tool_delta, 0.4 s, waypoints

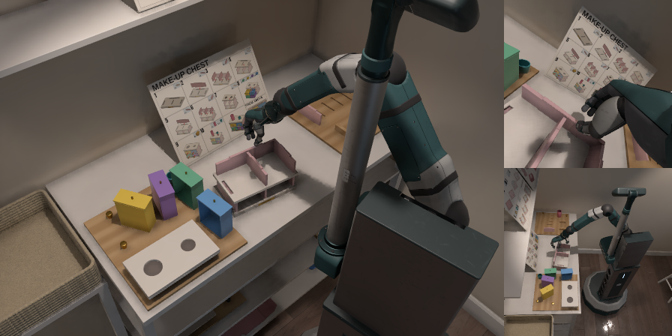R 8 1036 1103, -8 99 -8, -52 3 85, 20, tips 15 30 124, 21 65 125, 4 66 125. Base. Camera 1980, 0 73 69, 100 0 0

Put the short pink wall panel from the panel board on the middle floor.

R420552486486524543501t500498500i500500501m500500500 B500500500
